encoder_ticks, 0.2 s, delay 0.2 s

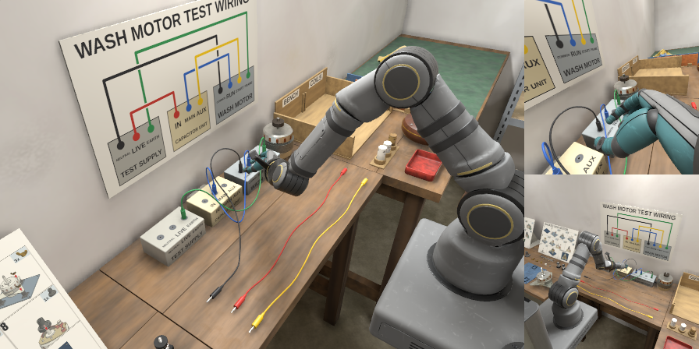R joints 5 41 13 111 55 -52 34, 608 -47 153, 83 7 -55, 12 -99 5, 14, tips 13 21 104, 13 59 105, 6 37 63. Torso joints 595. Base. Camera 109 621 742, 46 -66 -60, -83 -56 0
2109,2512,2199,3310,2679,1451,2439,14,13,21,104,13,59,105,6,37,63,595,0,0,2048

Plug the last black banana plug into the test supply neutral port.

2085,2464,2207,3520,2252,1365,2613,14,13,20,104,13,58,105,6,37,62,595,0,0,2048
